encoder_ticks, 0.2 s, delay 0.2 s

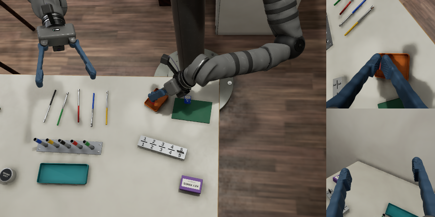R joints 61 62 -60 125 32 -32 -137, 619 -143 355, 81 58 -7, 56 -74 37, 124. L joints 32 33 -44 113 -139 79 -91, 493 15 50, 21 -67 -71, -79 30 -53, 0. Camera 873 296 1031, -32 -22 -92, -31 94 -12
2743,2750,1369,3467,2407,1687,490,124,2410,2427,1546,3334,464,2945,1013,0

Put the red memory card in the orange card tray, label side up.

2743,2750,1369,3467,2407,1687,490,124,2395,2424,1541,3318,465,2922,1002,0
